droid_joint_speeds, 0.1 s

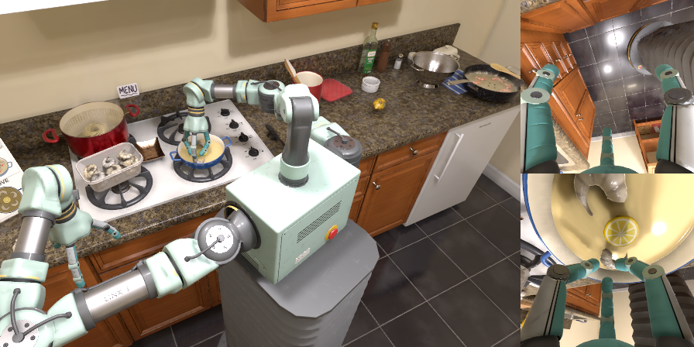R joints 89 17 -96 56 -98 101 -13, 587 -75 1005, -22 29 -93, -94 -32 12, 27, tips 0 -22 146, 19 11 147, -19 11 147. L joints 119 87 -92 126 -129 144 -105, 298 432 1158, 0 0 -100, 0 -100 0, 142, tips 0 82 147, 71 -41 147, -71 -41 147. Torso joints 441. Base. Camera -360 464 1930, 53 -49 -69, -67 -74 2

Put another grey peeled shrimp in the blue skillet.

[0.17, 0.63, -0.01, 0.67, 0.01, 0.09, 0.03, 0.80, 0.000, 0.000, 0.000, 0.000, 0.000, 0.000, 0.000, 0.000, 0.000, 0.00, -0.01, 0.00, 0.01, 0.00, 0.00, 0.01, 0.00, 0.000, 0.000, 0.000, 0.000, 0.000, 0.000, 0.000, 0.000, 0.000, 0.000, 0.000, 0.000, 0.00]
